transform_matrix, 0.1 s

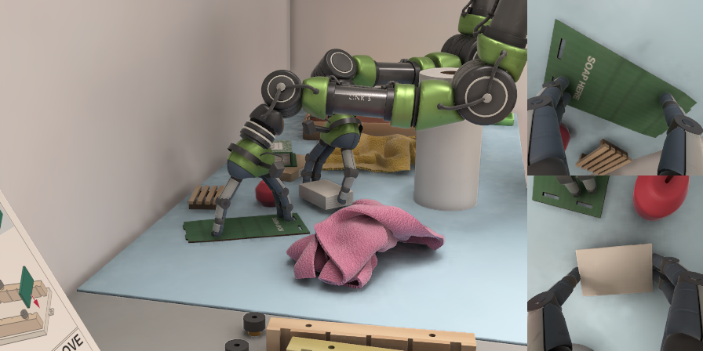R 455 112 33, 22 17 -96, 61 -79 0, 91, tips 0 -54 145, 12 54 147, -12 54 147. L 581 260 17, 0 -2 -100, 75 66 -1, 126, tips 0 74 145, 12 -72 147, -12 -71 146. Base. Camera 372 1554 504, 14 -95 -29, -99 -14 -1
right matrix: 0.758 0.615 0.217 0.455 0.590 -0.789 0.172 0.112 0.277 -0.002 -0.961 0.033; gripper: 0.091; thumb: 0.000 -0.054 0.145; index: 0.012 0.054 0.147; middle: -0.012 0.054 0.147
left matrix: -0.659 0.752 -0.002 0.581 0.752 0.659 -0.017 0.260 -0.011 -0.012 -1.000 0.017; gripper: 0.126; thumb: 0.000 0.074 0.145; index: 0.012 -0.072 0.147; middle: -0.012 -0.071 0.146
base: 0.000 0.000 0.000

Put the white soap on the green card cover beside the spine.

right matrix: 0.758 0.615 0.217 0.451 0.591 -0.788 0.171 0.117 0.277 -0.001 -0.961 0.037; gripper: 0.076; thumb: 0.000 -0.033 0.145; index: 0.012 0.036 0.147; middle: -0.012 0.036 0.147
left matrix: -0.801 0.599 -0.007 0.567 0.599 0.801 -0.019 0.269 -0.005 -0.020 -1.000 0.014; thumb: 0.000 0.072 0.146; index: 0.012 -0.072 0.146; middle: -0.012 -0.072 0.146
